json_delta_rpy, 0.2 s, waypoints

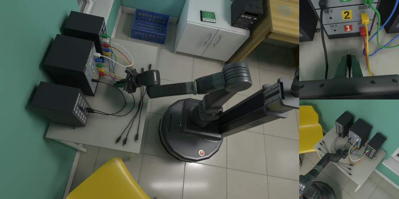R 629 14 840, 76 1 -65, 1 -100 0, 11. Base. Camera 486 435 1754, -4 -37 -93, -98 -17 11

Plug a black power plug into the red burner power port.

{"arm": {"position": {"x": 43.0, "y": 3.8, "z": -0.8}, "rotation": {"roll": -0.1, "pitch": -0.4, "yaw": 0.0}, "grip": 0.00}, "base": {"forward": -0.2, "left": 0.0, "turn_left": 0.0}}
